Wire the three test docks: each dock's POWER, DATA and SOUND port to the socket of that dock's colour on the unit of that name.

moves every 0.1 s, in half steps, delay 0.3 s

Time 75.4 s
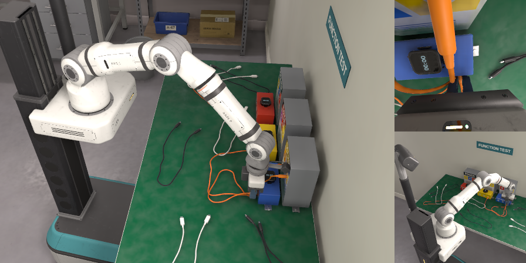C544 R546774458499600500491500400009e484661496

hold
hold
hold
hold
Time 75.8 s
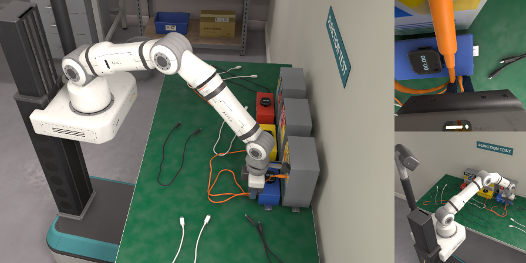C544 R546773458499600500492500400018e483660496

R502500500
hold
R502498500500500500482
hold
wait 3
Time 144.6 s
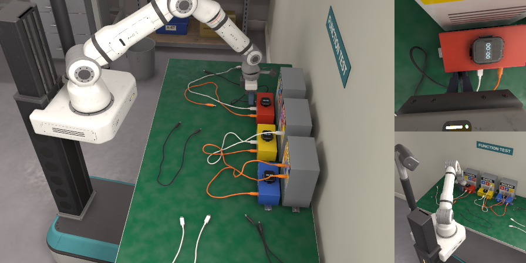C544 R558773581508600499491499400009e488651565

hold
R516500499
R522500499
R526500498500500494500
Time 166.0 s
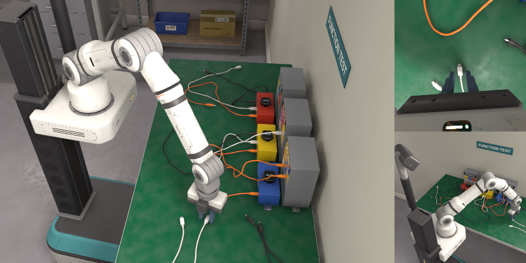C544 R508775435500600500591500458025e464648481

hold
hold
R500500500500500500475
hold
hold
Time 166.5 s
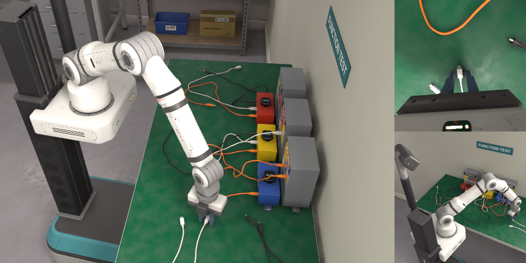C544 R508777435500600499591500458025e465650480

hold
hold
hold
hold
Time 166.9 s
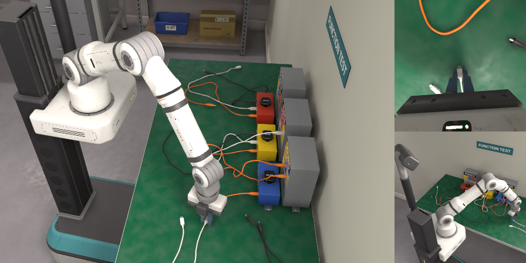C544 R508777435500600499591500458011e465650480

hold
R498484504500504500500
R499464510500512500500
R504438524500524500500
R507424544500536500500
R512430569500548500500
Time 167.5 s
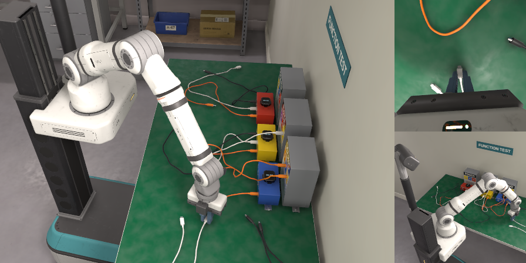C544 R508773436500600499589500454011e464647481

R516448591500554500500
R518464601502558500500
R523474603502560500500
R530478600502560500500
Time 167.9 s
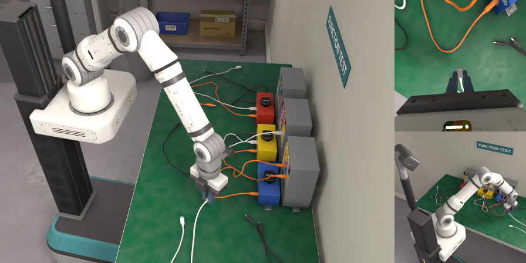C544 R510759450500600499569499428011e461634493

R542480592500560500500
R559486572500556500500
R575492551502550500500
R584500531502542500500
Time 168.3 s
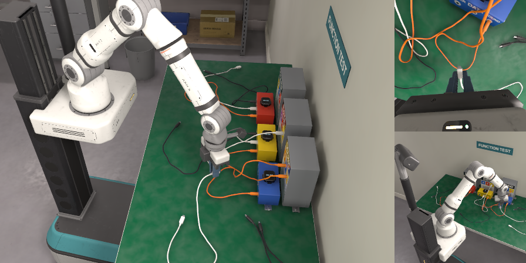C544 R517754471500600499531499405011e463628505

R583508515502534500500
R566526504500526498500
R544544497500516498500
R522552495500508500500
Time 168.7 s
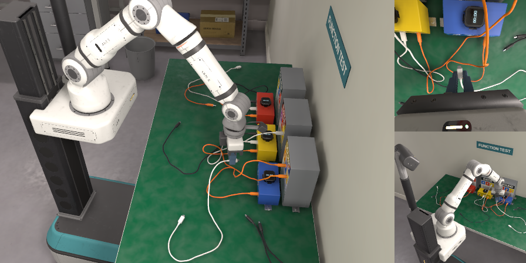C544 R534754479500600499499499400011e472634509

R507554492
R501546480
R498534470500500498500
R502526464
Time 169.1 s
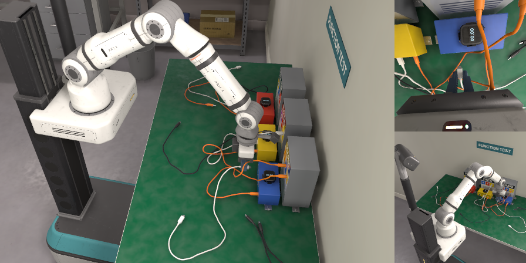C544 R540765478500600499491499400011e479643507

R508520467
R517514481
R522508495
R516504501
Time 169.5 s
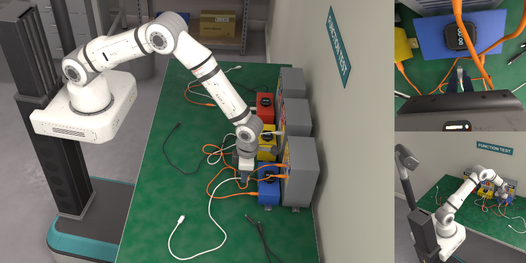C544 R541771471500600500491500400011e481649503

hold
hold
hold
hold
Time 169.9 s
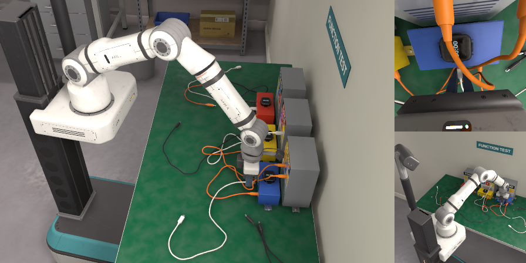C544 R544772470500600499491499400011e482652502

R506500500
R510500499
R512500499500500498500
R510500499
R508498499
R512498499
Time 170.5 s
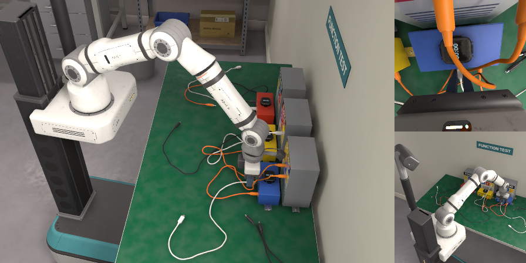C544 R545772470501600499491499400011e483653502

R514500499
R516500499
hold
hold
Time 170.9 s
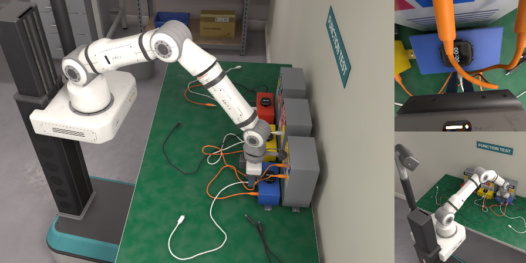C544 R546772470500600500491500400011e484654502

hold
R518500499500500494500
R522500499
R526500496498500494500
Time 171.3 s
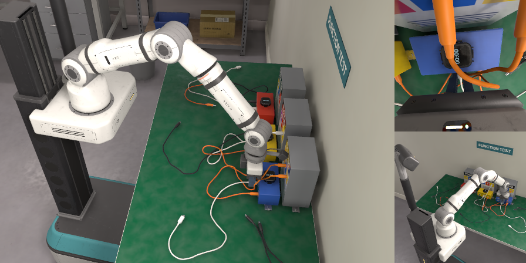C544 R547772470500600500491500400011e484654502

R530500496497498492500
R530500496
R524500496
R516500499498500494500
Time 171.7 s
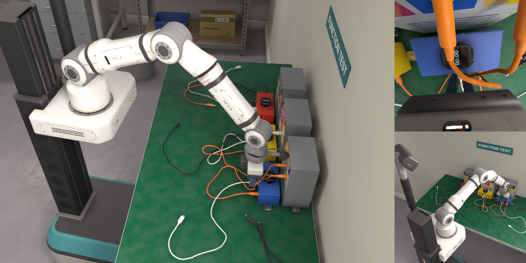C544 R548772470501600500491500400011e484655502

R506500500498500496500
R500500500500500498500
R498498500500500500500
R496498500
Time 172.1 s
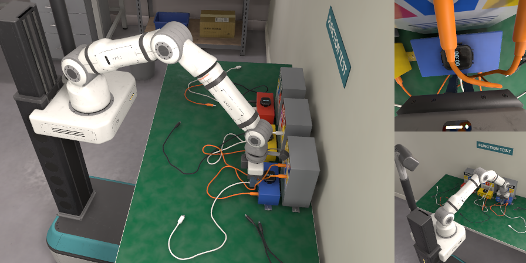C544 R548772470501600499491499400011e484654502

hold
hold
R496498500500500502514
hold
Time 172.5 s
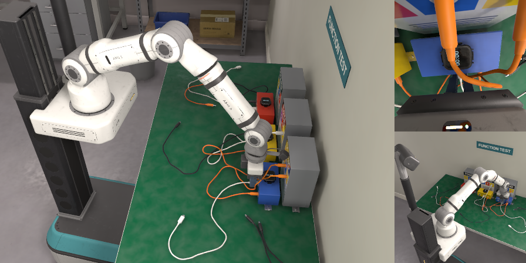C544 R548772470502600499491499400011e483654502

hold
hold
hold
hold
R500500500
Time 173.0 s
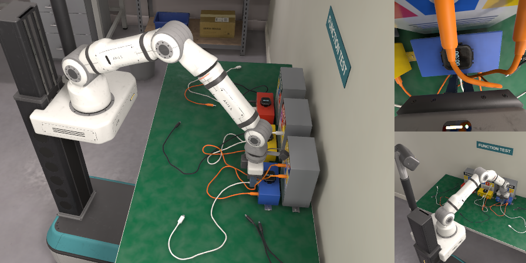C544 R548772470501600499491499400011e483654502

hold
hold
hold
R500484500
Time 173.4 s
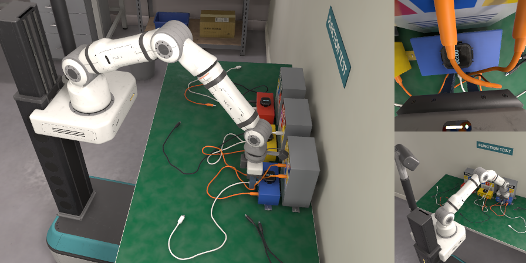C544 R547772470501600499491499400025e483654502

R498464500
R498434502
R496410502
R496396502
R494396500500496500500
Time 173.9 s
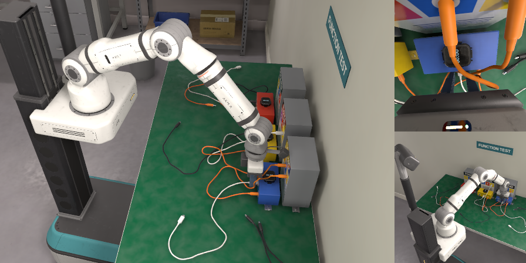C544 R547767470501600499491499400025e481649504

R493406490500482500500
R491422477500466500500
R490452465502448500500
R491482454500436502500
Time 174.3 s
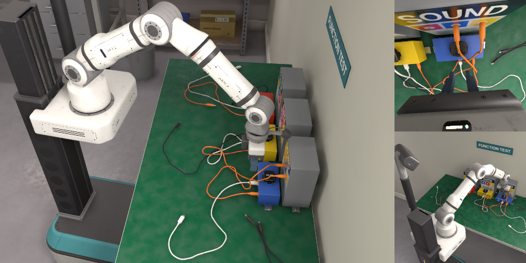C544 R546745470501600499494499400025e474638507

R491500450500430502500
R491504452500428500500
R491508454500430500500
R493510456498430500500
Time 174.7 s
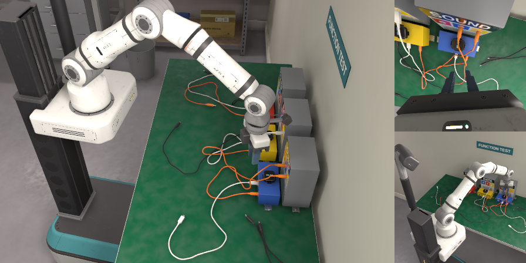C544 R544737461500600500540499408025e472637503

R494518462498428500500
R496520466500428500500
R496524468500430500500
R498530472500430500500
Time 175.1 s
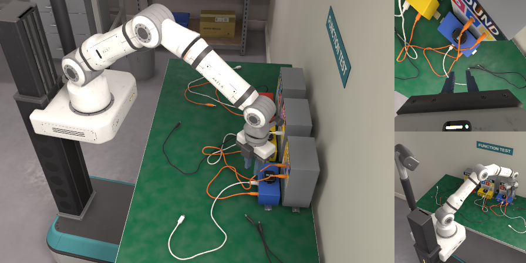C544 R542739452500600499577499436025e472641498

R498534476500430500500
R499534478498430500500
R501538478498428500500
R503540480500428498500
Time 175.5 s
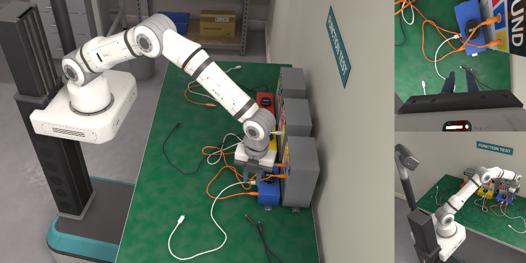C544 R542745446500600500599500484025e474647493

R501544484500430498500
R501542486500432500500
R501534490500444500500
R501524492500462500500
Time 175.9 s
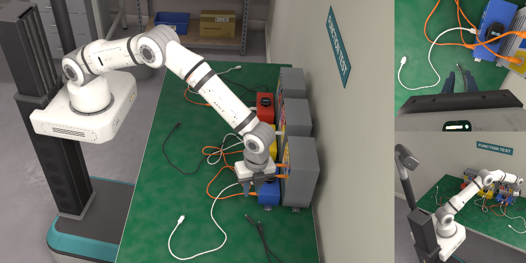C544 R542754441500600499591500542025e476653490

R500512496500480500500
hold
hold
R500512496500506498500
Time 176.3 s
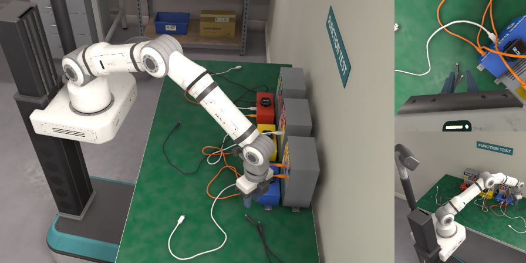C544 R542760439499600500574501567025e477658488

R499530490498510498500
R499552484500514500500
R501562484500516500500
R501556488500512500500
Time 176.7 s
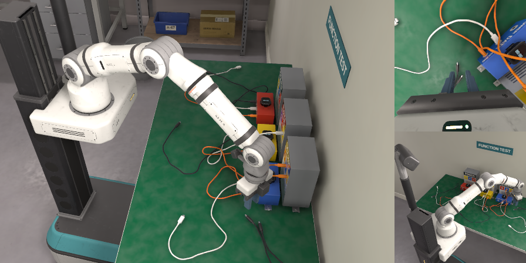C544 R542762439500600499575500566025e477660487

R500540496
R500526500
R500516500
R500508500
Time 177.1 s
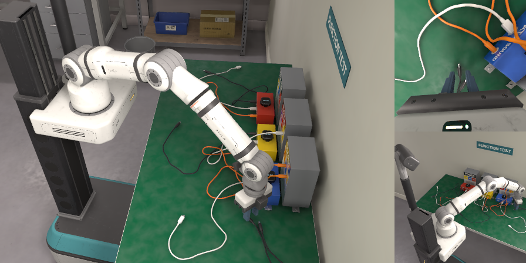C544 R542774436500600499581500559025e479668484

hold
R500500500500500500475
hold
hold
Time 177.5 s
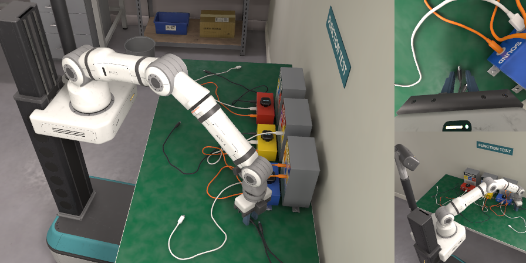C544 R542777436500600499581500559025e480670484

hold
hold
hold
hold
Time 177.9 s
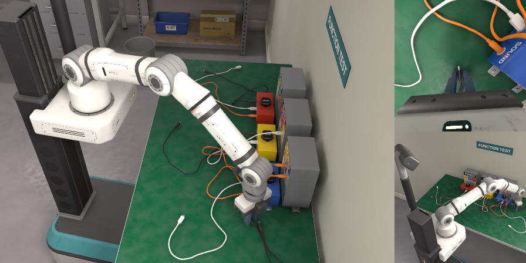C544 R542777436500600499581500559009e480670484

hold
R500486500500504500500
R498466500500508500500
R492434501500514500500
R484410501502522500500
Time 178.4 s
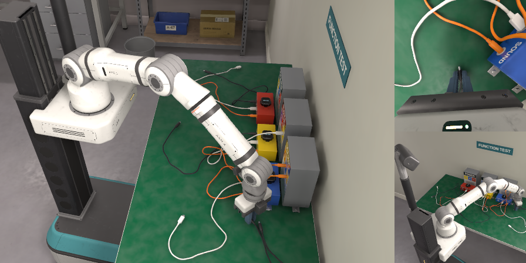C544 R543775436500600499582501557009e480669484

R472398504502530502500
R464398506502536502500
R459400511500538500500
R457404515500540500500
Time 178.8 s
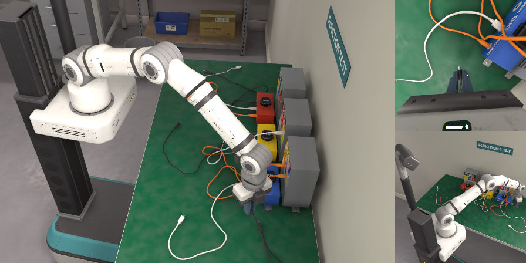C544 R539759436500600500590500544010e475656487

R457412525502550502500
R464424538502560502500
R475446550500566500500
R486470561500568500500
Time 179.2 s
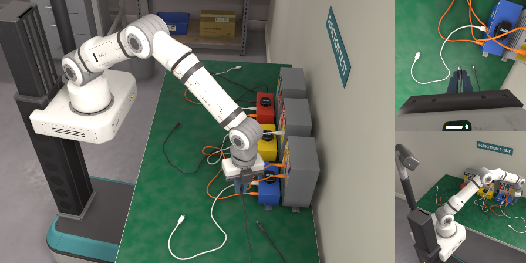C544 R530738440500600500599500513009e466639492

R496494566500570500500
R504510570502572500500
R509520572502572500500
R511528573500570500500
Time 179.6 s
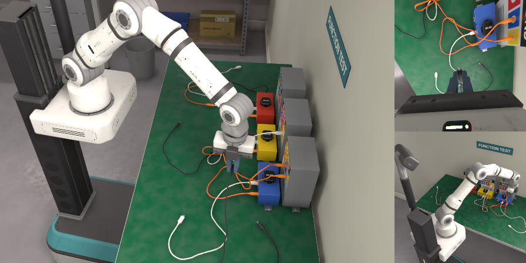C544 R527731452501600500593499463009e461628500

R515536573500570500500
R517542573502572500500
R520552567502572500500
R524562561500570500500
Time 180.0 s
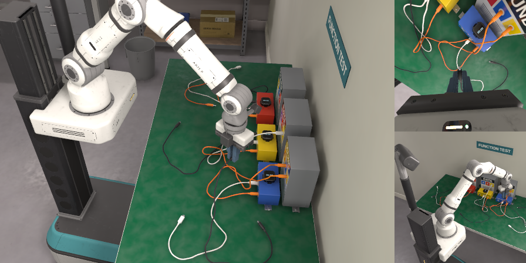C544 R529737468501600499562498421009e462626507

R529574546500562500500
R532582530502552500500
R533580514502538500500
R532574506500528498500
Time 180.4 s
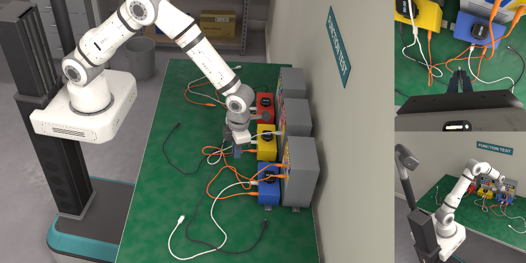C544 R534750481501600499516498401009e470631511

R530562500500518498500
R528552498500510498500
R524538496500504500500
R518526497
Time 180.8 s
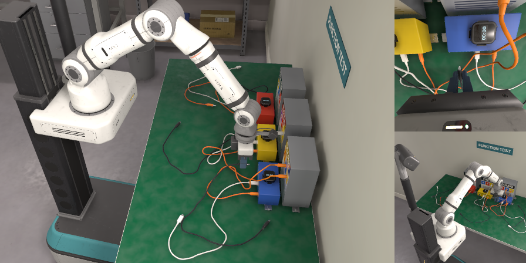C544 R541766483502600499493499400009e480643509

R508512497
R502504500
hold
hold
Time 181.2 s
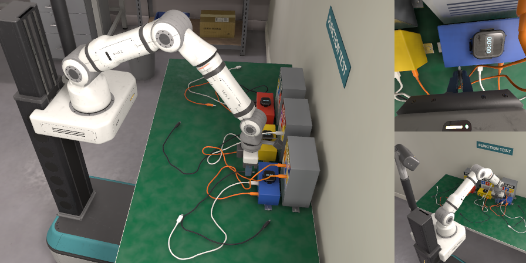C544 R545773482501600499491499400009e483649508

R506498500
R510498499
R510498499
R510498497
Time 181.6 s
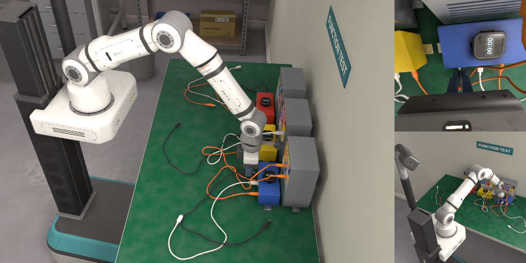C544 R546773482502600499491499400009e484650508

R510498497500500498500
R510500499
R512500499
R512500499500500496500
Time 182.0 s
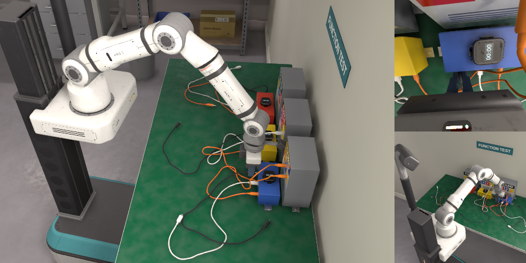C544 R547773482501600499491499400009e484651508

R512498499
hold
hold
R518498499
